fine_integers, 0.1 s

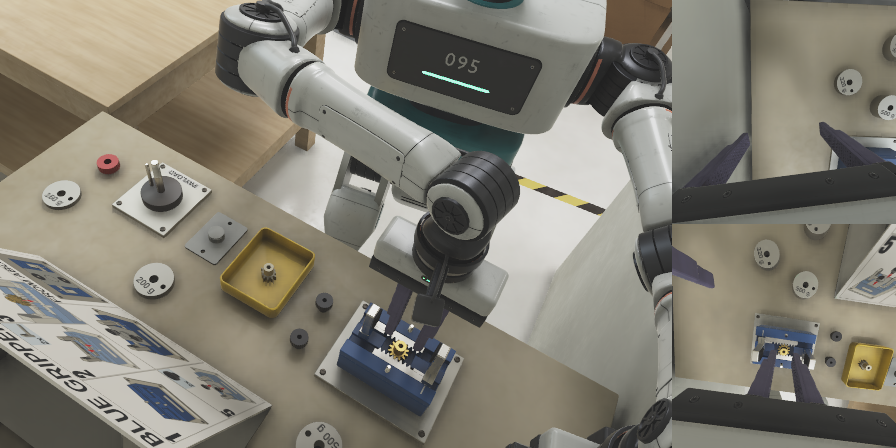R 485 48 118, 0 0 -100, -18 -98 0, 28. L 626 241 99, 0 0 -100, 0 -100 0, 128. Camera 811 6 702, -60 -13 -79, -34 93 10
48539,4831,11779,31274,-2910,2,2808,62567,24122,9889,31415,4,-19,12800

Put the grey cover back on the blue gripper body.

48243,3905,14621,31254,-2915,-28,4208,62563,24117,9887,31415,3,-18,12800
